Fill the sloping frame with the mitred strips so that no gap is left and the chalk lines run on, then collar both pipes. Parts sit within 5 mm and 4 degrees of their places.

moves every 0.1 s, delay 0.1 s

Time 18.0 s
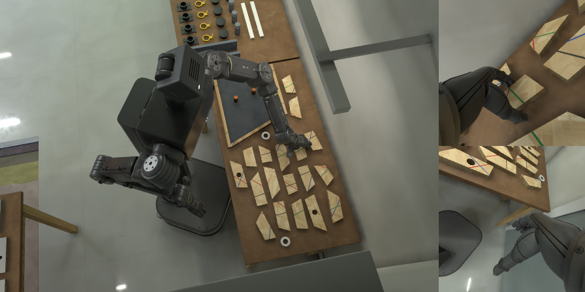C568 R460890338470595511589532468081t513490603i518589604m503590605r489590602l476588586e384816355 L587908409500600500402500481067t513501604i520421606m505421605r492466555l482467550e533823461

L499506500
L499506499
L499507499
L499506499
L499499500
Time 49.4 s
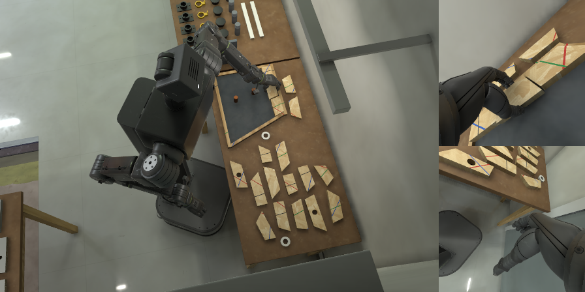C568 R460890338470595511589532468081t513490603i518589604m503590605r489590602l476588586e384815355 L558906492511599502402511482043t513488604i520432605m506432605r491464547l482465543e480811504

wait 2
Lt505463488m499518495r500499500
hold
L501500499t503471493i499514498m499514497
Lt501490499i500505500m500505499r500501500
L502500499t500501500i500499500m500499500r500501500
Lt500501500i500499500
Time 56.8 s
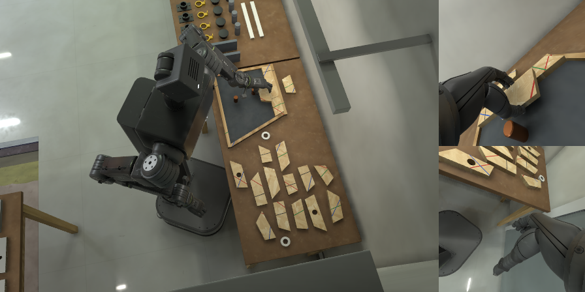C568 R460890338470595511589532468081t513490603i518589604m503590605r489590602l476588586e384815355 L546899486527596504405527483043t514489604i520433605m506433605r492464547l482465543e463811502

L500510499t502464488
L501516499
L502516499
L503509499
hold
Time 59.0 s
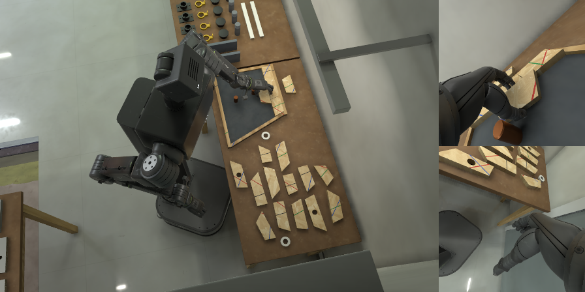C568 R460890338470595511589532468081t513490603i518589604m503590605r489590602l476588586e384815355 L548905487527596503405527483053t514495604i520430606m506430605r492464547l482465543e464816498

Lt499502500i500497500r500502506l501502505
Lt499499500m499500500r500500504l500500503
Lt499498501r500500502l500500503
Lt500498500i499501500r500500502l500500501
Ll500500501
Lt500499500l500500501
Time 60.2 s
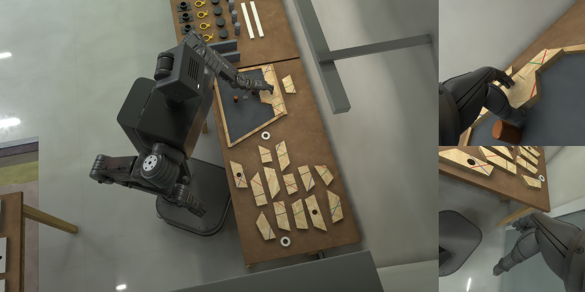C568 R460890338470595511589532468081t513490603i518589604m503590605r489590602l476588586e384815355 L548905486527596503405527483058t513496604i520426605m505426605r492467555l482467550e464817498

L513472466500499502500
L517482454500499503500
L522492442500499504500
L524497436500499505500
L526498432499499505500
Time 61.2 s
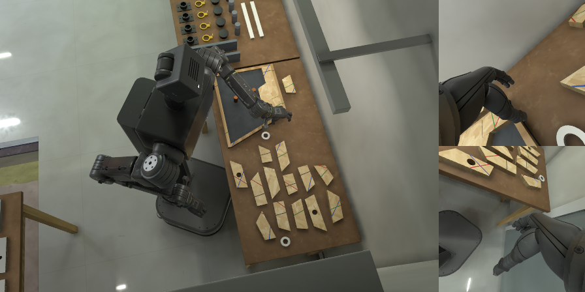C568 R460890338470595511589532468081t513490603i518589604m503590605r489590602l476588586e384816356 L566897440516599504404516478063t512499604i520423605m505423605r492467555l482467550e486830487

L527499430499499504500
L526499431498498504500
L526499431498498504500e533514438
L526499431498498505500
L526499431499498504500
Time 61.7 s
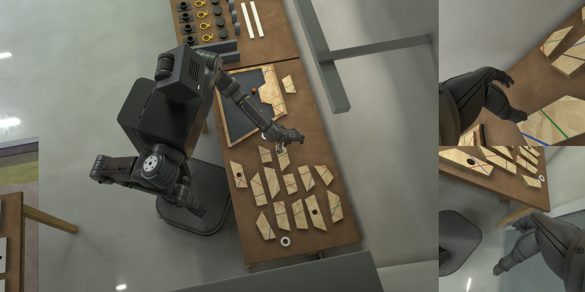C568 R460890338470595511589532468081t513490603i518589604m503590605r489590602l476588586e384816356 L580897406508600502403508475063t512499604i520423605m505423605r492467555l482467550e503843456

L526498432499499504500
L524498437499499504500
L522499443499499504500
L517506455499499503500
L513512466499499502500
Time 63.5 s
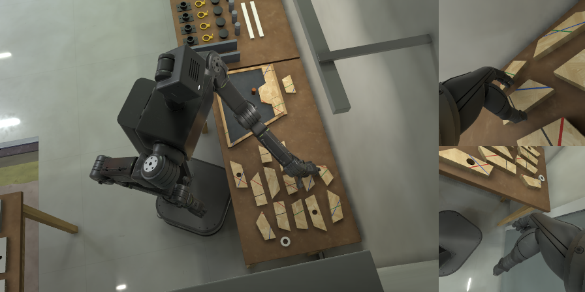C568 R460890337470595511589532468081t513490603i518589604m503590605r489590602l476588586e384816355 L592904374500600500404500473063t513499604i520423605m505423605r492467555l482467550e519834419

hold
L498506500t500496500i500502500m500503500
L497512500t500494500i500504500m500505500
L497515499i500504500m500505500
L498512500t500495500i500504500m500505500e505495496
L499507500t500495500i500504500m500505500
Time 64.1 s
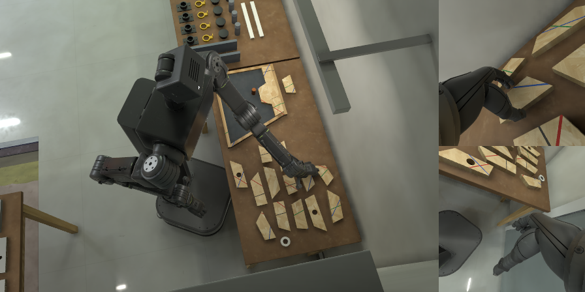C568 R460890337470595511589532468081t513490603i518589604m503590605r489590602l476588586e384816355 L592908374500600500404500473054t513493604i520427605m505427605r492467555l482467550e520833417

Lt500495500i500504500m500505500
Lt500495500i500504500m500505500
Lt500501500i500505500m500499500
Lt500499500i501500500m500501500
Lt501486499i500505500m500507499r500499499l500500499
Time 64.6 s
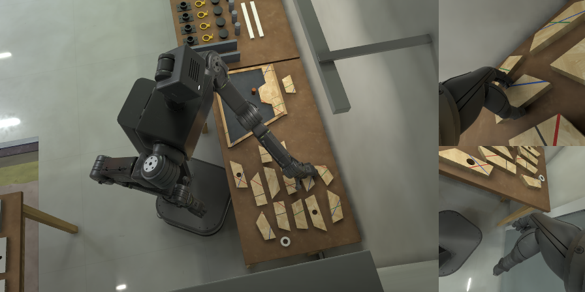C568 R460890337470595511589532468081t513490603i518589604m503590605r489590602l476588586e384816355 L592909374500600500404500473048t513491604i520432606m505431605r492467555l482467550e521833417

Lt502471494i499512498m500514497r500500498l500500498
Lt503463489i498518497m500518495r500500497
Ll501500498
Lt503464488i498519496m499520494r500500498l501500498
Lr500500498
L500499500r500500498l500500498
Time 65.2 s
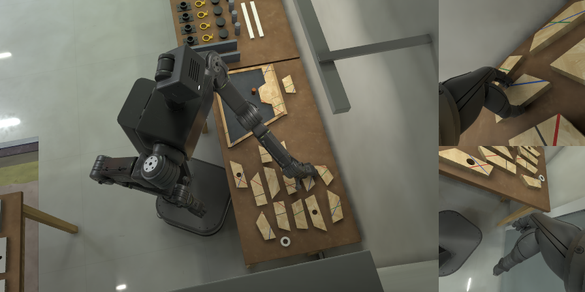C568 R460890337470595511589532468081t513490603i518589604m503590605r489590602l476588586e384816355 L592909374500600500404500473043t513488605i519432605m505432605r492467552l483467547e521833417

hold
Lm500519494r499500498l500500498
hold
hold
L499486500r500499498l500499499
L499473500
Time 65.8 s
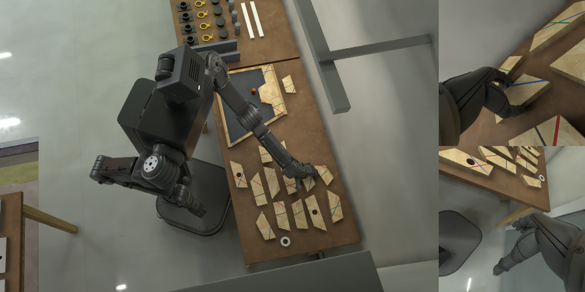C568 R460890337470595511589532468081t513490603i518589604m503590605r489590602l476588586e384816355 L592909374500600500404500473043t513488604i519432605m505432605r492467549l482467545e521833417

L499460501499500500500
L499457502
L499462501t502464488r500499499l500499499
L499471501
L499483501
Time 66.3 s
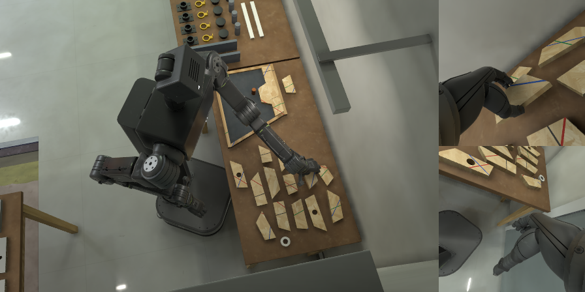C568 R460890338470595511589532468081t513490603i518589604m503590605r489590602l476588586e384816355 L592893374500600499404500473043t513488604i519432605m505432605r492465547l482466543e519836424

hold
L499498500r500499500
hold
hold
B501500501
B508498508
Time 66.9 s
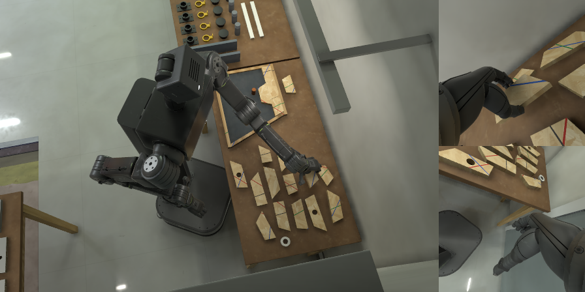C568 R460890337470595511589532468081t513490603i518589604m503590605r489590602l476588586e384816355 L592890374500600500404500473043t513488604i519432605m505432605r492464547l482465543e519836425

B522495521
B536491535
B545490543
B547489544
B542491539
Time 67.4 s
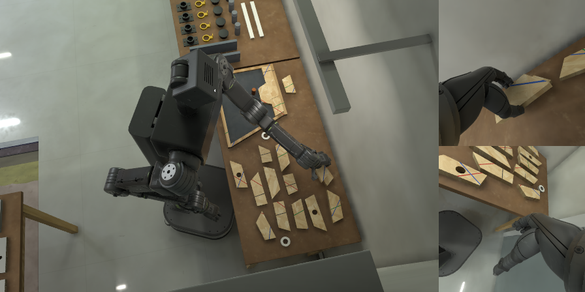C568 R480890331469595507592532478081t513490603i518589604m503590605r489590602l476588586e400816343 L607890381500600500407500463043t513488604i519432605m505432605r492464547l482465543e528836424

B529493529
B513497514
L493495504
hold
hold
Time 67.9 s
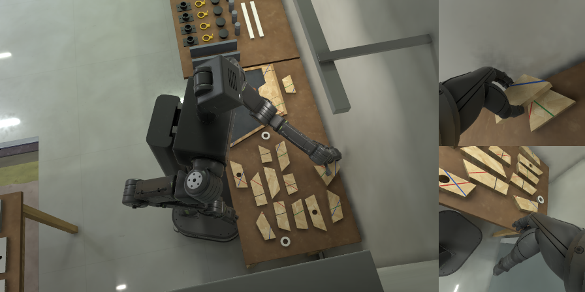C568 R492890328469595505593532484081t513490603i518589604m503590605r489590602l476588586e414815333 L615890387500600499410500457043t513488604i519432605m505432605r492464547l482465543e535836425

hold
hold
hold
hold
hold
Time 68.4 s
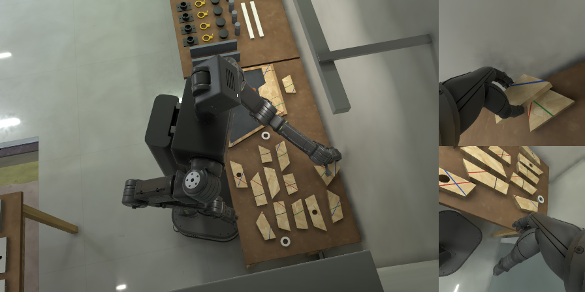C568 R493890328468595505593533484081t513490603i518589604m503590605r489590602l476588586e415816333 L617891386500600500410500457043t513488604i519432605m505432605r492464547l482465543e536836424

L493499509
L489500518500501501500
L481501533499502502500
L473501546499503503500
L465502559499504503500
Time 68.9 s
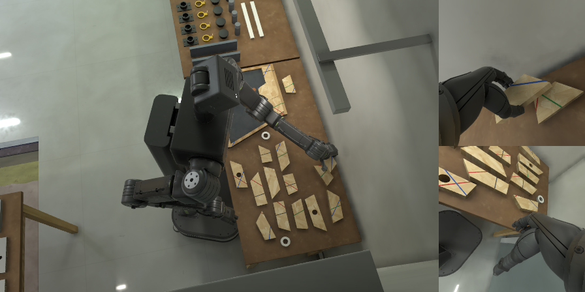C568 R493890328468595505593532484081t513490603i518589604m503590605r489590602l476588586e415816333 L612890393499600499409498458043t513488604i519432605m505432605r492464547l482465543e533838430

L460502565499504503500t501464488i500519496
L458502569499505502500e459500568
L458502569500505502500e459492569
L458502570500505501500e458484568
L458502570501504501500e457477565
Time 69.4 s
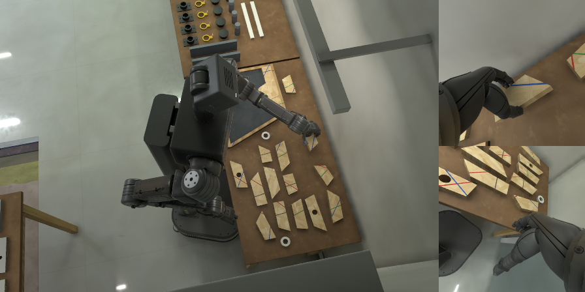C568 R493890328468595505593532484081t513490603i518589604m503590605r489590602l476588586e415816333 L594892422496600498407495464043t510488604i521433605m505432605r492464547l482465543e515841457

L458502570501504499500t505464488e456470563
L457502569501504498500e457463559
L457502568501504497500e458456555
L457502568502505496500t506464488
L458502568502505494500
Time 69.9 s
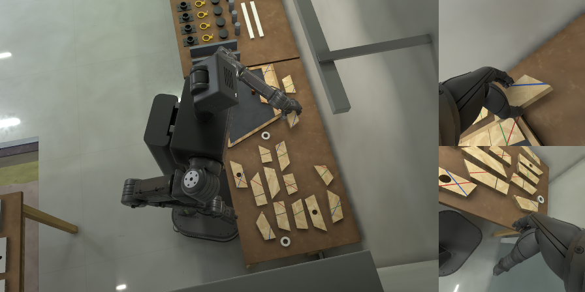C568 R493890328468595505593532484081t513490603i518589604m503590605r489590602l476588586e415816333 L574893455499600499404499471043t510488604i521433605m505432605r492464547l482465543e492823488

L458502568503505493500
L458502568503504492500
L457503567503504491500
L457503567503504490500t506463488i497518496
L457503567503504489500
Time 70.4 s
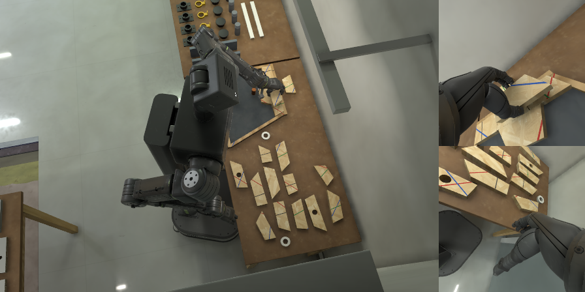C568 R493890328468595505593532484081t513490603i518589604m503590605r489590602l476588586e415816333 L558894482511599502403511477043t512488604i521433605m505432605r492464547l482465543e476808496

L459503564504504489500
L462503558503503490500
L469507546503503492500
L477510533502502494500
L487513520501501496500
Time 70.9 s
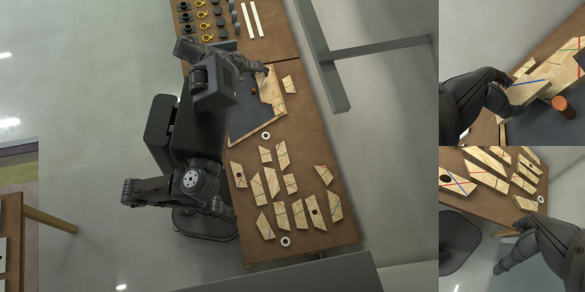C568 R492890328468595505593532484081t513490603i518589604m503590605r489590602l476588586e415816333 L540896509526596505405527484043t515489605i519433605m505433605r492464547l482465543e456811484

L494512510t502463488i499518497m500518495
L498508503
L500504500501500500500
hold
Lt501463488
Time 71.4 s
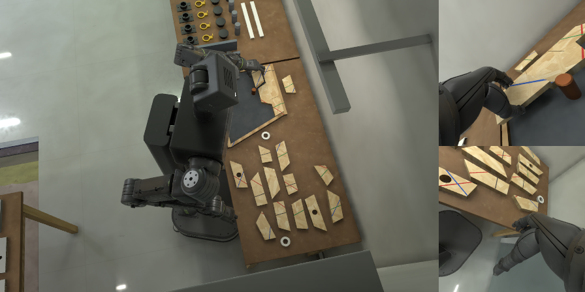C568 R493890328468595505593532484081t513490603i518589604m503590605r489590602l476588586e415816333 L538899512528596505405528484043t514489605i519432605m505433605r492464547l482465543e456815482

hold
hold
hold
L502499498
hold
L502499498
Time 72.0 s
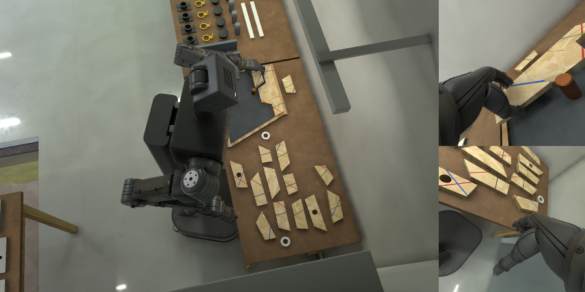C568 R492890328468595505593532484081t513490603i518589604m503590605r489590602l476588586e415816333 L539900512528596506405528484043t513488604i519433605m505433605r492464547l482465543e456815481

L501499498
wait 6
L501499500
L501500500500499500500
L501501500
L500503500
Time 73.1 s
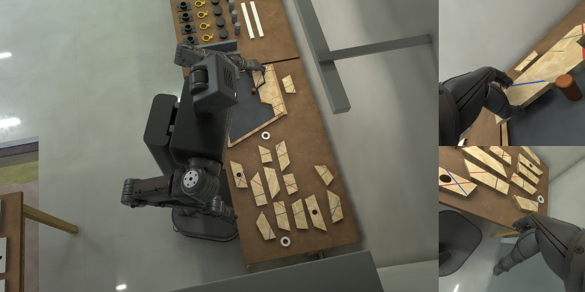C568 R492890328468595505593532484081t513490603i518589604m503590605r489590602l476588586e415816333 L539900512528596506406528484043t513488604i519433605m505433605r492464547l482465543e457815482

L500510499t501463488
L501516500
L506515501
L510509503
L509503503
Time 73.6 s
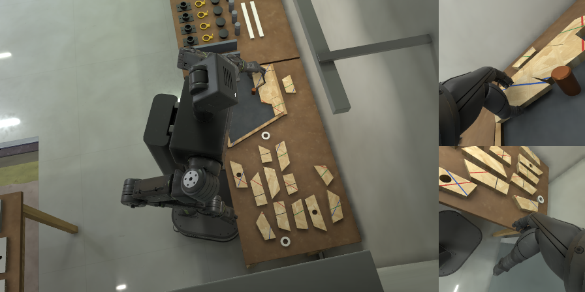C568 R492890328468595505593532484081t513490603i518589604m503590605r489590602l476588586e415816333 L540905513528596505406529483043t511488604i519433605m505432605r492464547l482465543e459819480

hold
L502499500
hold
hold
Lt501481497i500509499m500510498
L502500499t501500500i500501500m500501500
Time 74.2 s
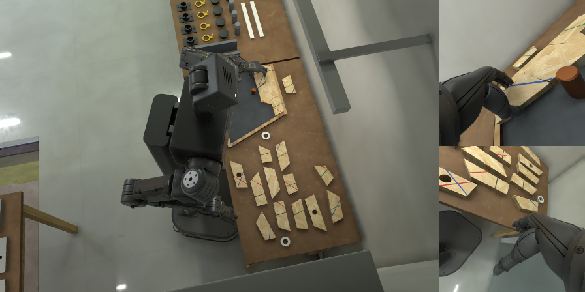C568 R492890328468595505593532484081t513490603i518589604m503590605r489590602l476588586e415816333 L542905513528596506406528483044t512489604i519432605m505433605r492464547l482465543e461820480

Lt500501500i500499500m500499500
L503500499t500501500i500498500m500498500
Lt499500500i500497500m500497500
L503499500t499501500i500497500m500497500
Lt500507499i500492500m500492500r500500502l500500501
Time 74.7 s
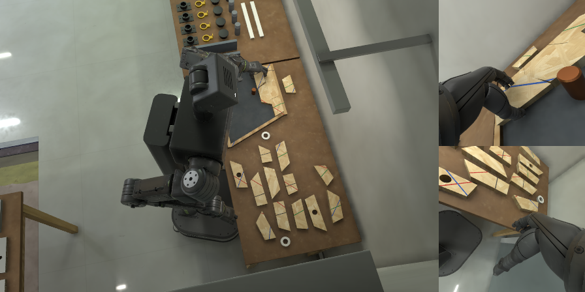C568 R492890328468595505593532484081t513490603i518589604m503590605r489590602l476588586e415816333 L542905513528596506406528483051t512493605i519430605m505430605r492464547l482465543e462820481

Lt500506499i500495500m500495500r500501503l500502505
Lt500504500i500498500m500498500r500502504
Lt500499501r500501505l500501502
Lt500497501l501500501
Lr500500503l501500501
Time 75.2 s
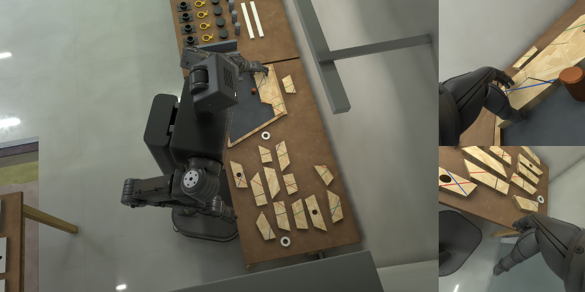C568 R493890328468595505593532484081t513490603i518589604m503590605r489590602l476588586e415816333 L543905514528596506406528483060t512498605i519425605m505426605r492466552l482467547e462820481

Lt500497500
L500500499r500500502l500500501
Lt501498500l500500502
L500500499
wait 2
L500487499t500503500i501497500m500497500
